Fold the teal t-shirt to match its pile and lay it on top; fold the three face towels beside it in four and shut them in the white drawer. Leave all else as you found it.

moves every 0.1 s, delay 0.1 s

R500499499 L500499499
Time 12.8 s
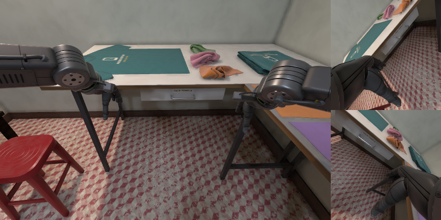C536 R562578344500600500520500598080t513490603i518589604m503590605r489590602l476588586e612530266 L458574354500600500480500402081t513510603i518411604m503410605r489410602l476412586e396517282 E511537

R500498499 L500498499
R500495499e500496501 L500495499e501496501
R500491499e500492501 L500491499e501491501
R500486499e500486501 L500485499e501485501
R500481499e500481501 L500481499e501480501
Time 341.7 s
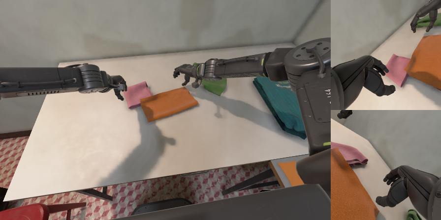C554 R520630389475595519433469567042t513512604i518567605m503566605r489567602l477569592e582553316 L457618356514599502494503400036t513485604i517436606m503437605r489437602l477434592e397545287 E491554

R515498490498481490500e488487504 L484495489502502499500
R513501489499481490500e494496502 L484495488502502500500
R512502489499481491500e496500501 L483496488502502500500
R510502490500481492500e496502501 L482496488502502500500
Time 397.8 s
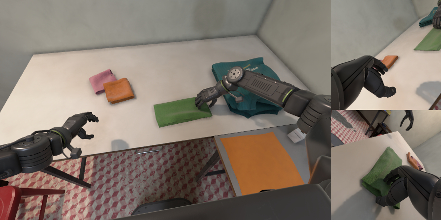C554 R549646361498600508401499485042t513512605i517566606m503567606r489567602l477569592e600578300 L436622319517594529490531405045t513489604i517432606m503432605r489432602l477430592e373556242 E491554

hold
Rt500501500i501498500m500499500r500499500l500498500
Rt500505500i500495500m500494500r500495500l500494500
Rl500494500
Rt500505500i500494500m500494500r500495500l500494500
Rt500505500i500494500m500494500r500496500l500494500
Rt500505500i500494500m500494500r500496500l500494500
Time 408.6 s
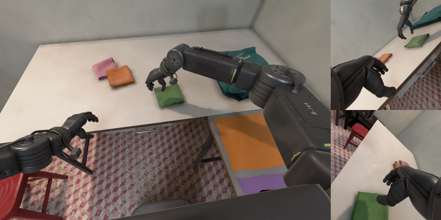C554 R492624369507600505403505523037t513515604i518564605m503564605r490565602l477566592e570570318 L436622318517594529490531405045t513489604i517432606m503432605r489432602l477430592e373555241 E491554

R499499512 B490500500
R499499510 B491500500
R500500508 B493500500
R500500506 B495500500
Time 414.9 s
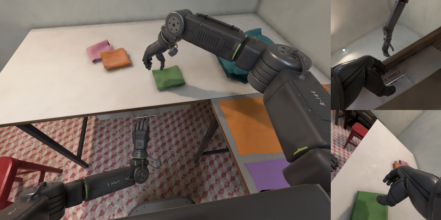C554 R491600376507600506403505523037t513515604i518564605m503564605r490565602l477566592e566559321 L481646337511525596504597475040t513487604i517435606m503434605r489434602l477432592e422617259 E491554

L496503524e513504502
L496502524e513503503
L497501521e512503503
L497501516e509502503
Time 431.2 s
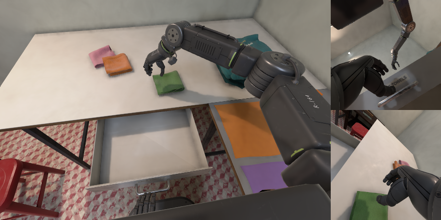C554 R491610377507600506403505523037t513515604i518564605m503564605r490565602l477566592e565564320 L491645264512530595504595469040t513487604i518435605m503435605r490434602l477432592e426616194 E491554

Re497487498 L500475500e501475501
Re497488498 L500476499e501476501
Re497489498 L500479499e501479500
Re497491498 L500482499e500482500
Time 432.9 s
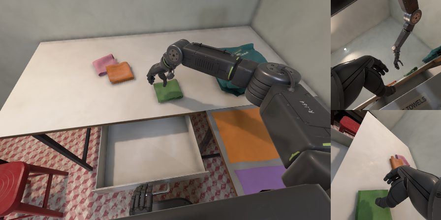C554 R494623376507600503409505540048t513509604i518570605m503570605r490570602l477572592e568569319 L488641270509543590507590456040t513487604i518435605m503435605r490434602l477432592e424612191 E491554

R511501498499522502500 L481491535488498499500
R511502498500522503500 L478493539489499499500e497499501
R512502498500522504500 L475494542489499500500e500502503
R511503497500522504500e513500496 L473495544489499500500e501504506
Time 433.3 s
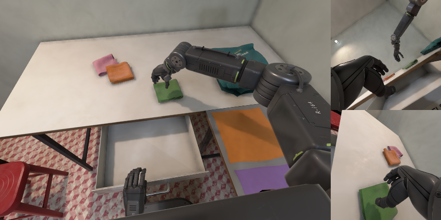C554 R497623376505600501422504562048t513509604i518570605m503570605r490570602l477572592e573568318 L482638282508556582509582443040t513487604i518435605m503435605r490434602l477432592e422611191 E491554

R511504497500521504500 L472494545489498499500e502507510
R508504497500519503500 L471493545489498499500
R507504498500517503500 L469492544489498499500
R506504498500515502500 L468491544489498499500
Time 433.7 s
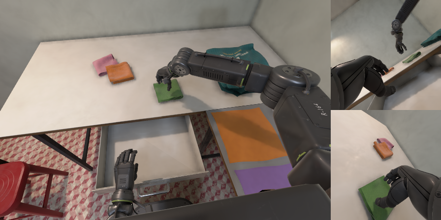C554 R501625375501600500439501579048t513509604i518570605m503570605r490570602l477572592e577569316 L473637297507567574510573433040t513487604i518435605m503435605r490434602l477432592e422613194 E491554

R505504498500514502500 L466490544488498499500e477508540
R504504499499513501500 L464488544488498500500e468505549
R503505499499512501500 L462487543487497500500e464500553
R503505498499511501500 L462486543487496499500e466496555
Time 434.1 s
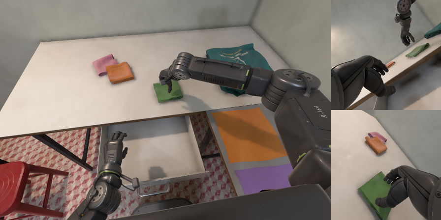C554 R502626375499600500454500589048t513509604i518570605m503570605r490570602l477572592e578571315 L461635312506576565512564424040t513487604i518435605m503435605r490434602l477432592e416616205 E491554

R503505498500510501500 L462485544487496499500
R503506498500510501500 L463484544486496498500
R503507498500509501500 L464484545486497498500
R502508499500508501500 L466483545486496497500
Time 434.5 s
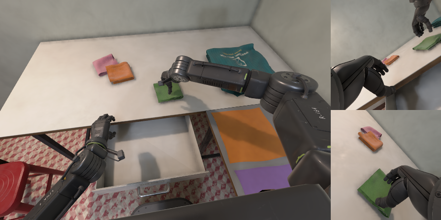C554 R503628374497600499465500594048t513509604i518570605m503570605r490570602l477572592e578573315 L448631327504585552517551416040t513487604i518435605m503435605r490434602l477432592e405614223 E491554

R502510498499507501500 L466482545485496497500
R502511498499506501500 L468481545485495496500
R501512499500505501500 L470480545485495496500
R501510499500504501500 L475481538487495496500
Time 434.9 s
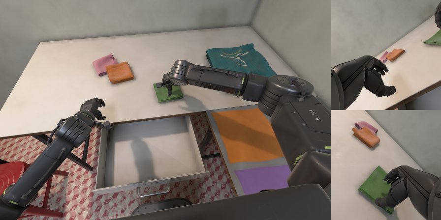C554 R504632374496600499474500596048t513509604i518570605m503570605r490570602l477572592e577575314 L437626342505593537522535409040t513487604i518435605m503435605r490434602l477432592e400609242 E491554

R501509499500503501500 L481484530490497497500e499484538
L488490517494498498500
L494494508497499499500
hold
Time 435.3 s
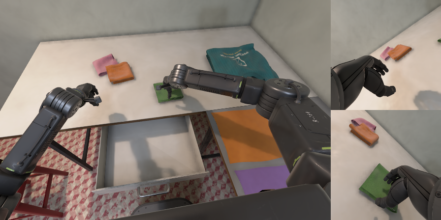C554 R504635374495600499478500597048t513509604i518570605m503570605r490570602l477572592e576577313 L430621353508597525527522406040t513487604i518435605m503435605r490434602l477432592e399604255 E491554

L500499499
hold
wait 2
R500504499
R500509499500501500500
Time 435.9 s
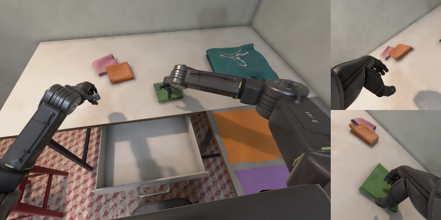C554 R504635374495600499478500597048t513509604i518570605m503570605r490570602l477572592e576577313 L429620354508597524528521406040t513487604i518435605m503435605r490434602l477432592e399603256 E491554

R500513499
R499514499
R499513499
R499513499
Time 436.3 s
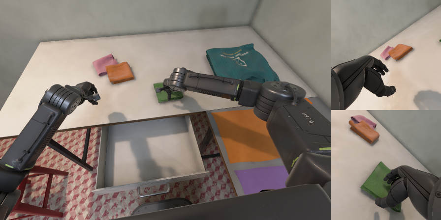C554 R504639374495600499478500598048t513509604i518570605m503570605r490570602l477572592e575579313 L429620354508597524528521406040t513487604i518435605m503435605r490434602l477432592e399603256 E491554

R500509499
hold
hold
hold
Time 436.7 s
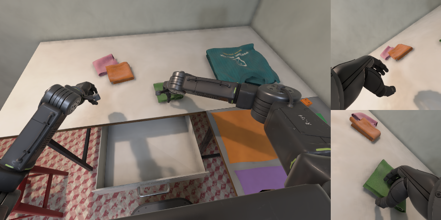C554 R504643374495600499479500598048t513509604i518570605m503570605r490570602l477572592e574581313 L429620354508597524528521406040t513487604i518435605m503435605r490434602l477432592e399603256 E491554

hold
R500501499
hold
R500502499
Rm500500501
R501502499
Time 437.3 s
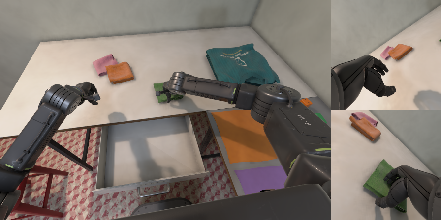C554 R504643374495600499479500598048t513509604i518570605m503570605r490570602l477572592e574581313 L429620354508597524528521406040t513487604i518435605m503435605r490434602l477432592e399604256 E491554

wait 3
R500501499
R500501499500500500500
hold
Ri499500500m500501500
hold
hold
Rt500506500i500495500m500495500r500495500l500495500
hold
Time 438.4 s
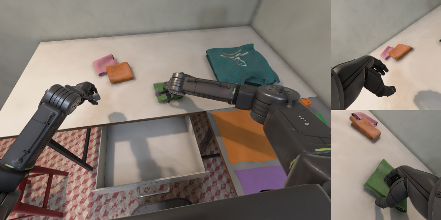C554 R504643374495600499479500598048t513509604i517570605m503570605r490570602l477572592e574581313 L429620354508597524528521406040t513487604i518435605m503435605r490434602l477432592e399604256 E491554

Ri500495500m500495500r500495500l500495500
Rt500504500i500495500m500495500r500495500l500495500
Rt500504500i500495500m500495500r500495500l500495500
R501502498i500495500m500495500r500495500l500495500
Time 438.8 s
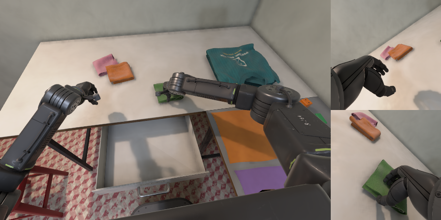C554 R504643374495600499479499598037t513515604i517565606m503564605r490565602l477566592e574581313 L429620354508597524528521406040t513487604i518435605m503435605r490434602l477432592e399604256 E491554

Rt500503500i500494500m500495500r500495500l500495500
Rt500503500i500494500m500495500r500495500l500495500
Rt500504500i500494499m500496500r500495500l500495500
Rt500504500i500494499m500496500r500495500l500495500
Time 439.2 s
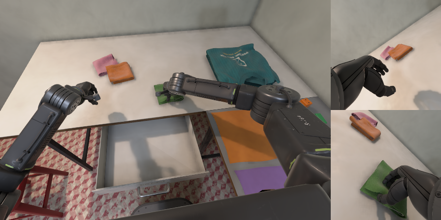C554 R504644374495600499479499598027t513518604i517558606m503558605r490559602l477559592e574581313 L429620354508597524528521406040t513487604i518435605m503435605r490434602l477432592e399603256 E491554

Rt500504500i500494500m500496501r500495500l500495500
R500502499t500504500i500496500m500496501r500495500l500495500
Rt500504500i500495500m500496500r500495500l500495500
R500503498t500505500i500494500m500495500r500495500l500495500
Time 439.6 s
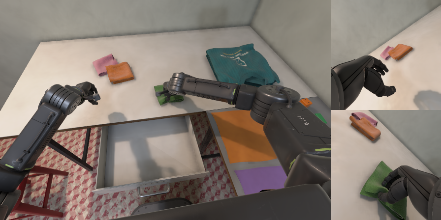C554 R504644374495600499479499598018t513522604i517553606m503553605r490553602l477553592e574581313 L429620354508597524528521406040t513487604i518435605m503435605r490434602l477432592e399603256 E491554

Rt500505500m500495500r500495500l500495500
R501502498t500505500i500494500r500495500l500495500
Rt500506499i500493499m500495500r500495500l500495500
Rt500506500i500493499m500495500r500494500l500495500
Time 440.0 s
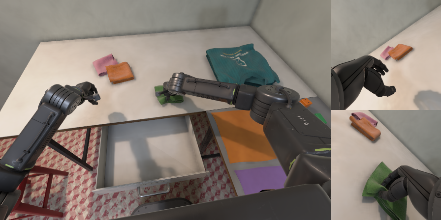C554 R504644374495600499479499598009t513526605i518548606m503548605r490547602l477547592e574582313 L429620354508597524528521406040t513487604i518435605m503435605r490434602l477432592e399604256 E491554

R501503498t500506499i500493498m500495500r500494500l500495500
Rt500507499i500493498m500495500r500494499
Rt500503499i500498499m500494500
Rt501515495i499493497m500497498
